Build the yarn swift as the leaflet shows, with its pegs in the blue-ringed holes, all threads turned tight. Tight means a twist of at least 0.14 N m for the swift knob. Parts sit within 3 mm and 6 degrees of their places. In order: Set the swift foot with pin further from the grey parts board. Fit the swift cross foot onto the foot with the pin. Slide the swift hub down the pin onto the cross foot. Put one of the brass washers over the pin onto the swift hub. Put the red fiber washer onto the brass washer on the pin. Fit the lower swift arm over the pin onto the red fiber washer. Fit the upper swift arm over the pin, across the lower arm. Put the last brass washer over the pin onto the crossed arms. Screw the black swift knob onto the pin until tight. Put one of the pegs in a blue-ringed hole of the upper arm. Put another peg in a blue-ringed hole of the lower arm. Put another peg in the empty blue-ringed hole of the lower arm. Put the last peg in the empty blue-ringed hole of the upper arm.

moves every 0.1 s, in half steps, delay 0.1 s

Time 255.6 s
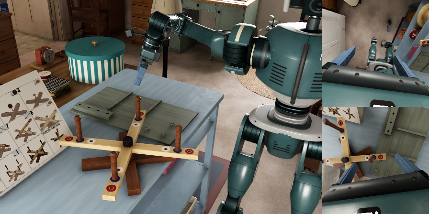C531 R484630526466594499499501600109e525601594 L629591430499600501410499544110e703550433

R510478511502464501500
R511478509502466501500
R508482506500472500500
R505490504500482500500
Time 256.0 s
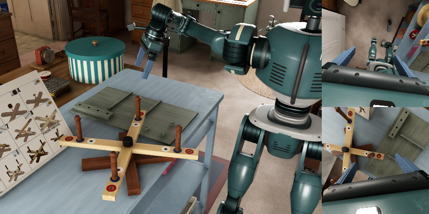C531 R486625528467594491473500596109e529602597 L629591430499600501410499544110e703550433

R501496503500490500500
hold
hold
hold
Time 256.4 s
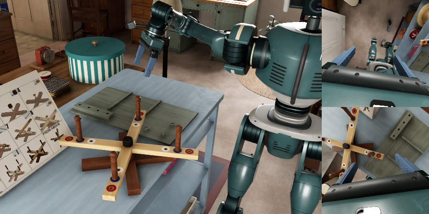C531 R486625529467594488467500594109e531603598 L629591430499600501410499544110e703550433

hold
hold
hold
hold
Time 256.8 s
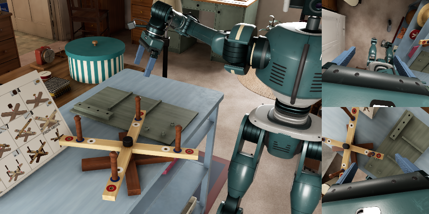C531 R486625529467594488467500594109e531603598 L629591430499600501410499544110e703550433

hold
hold
hold
hold
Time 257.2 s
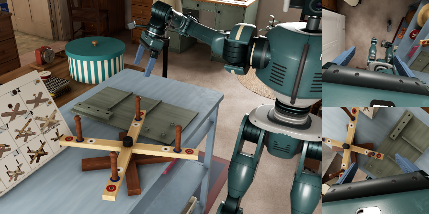C531 R486625529467594488467500594109e531603598 L629591430499600501410499544110e703550433

done
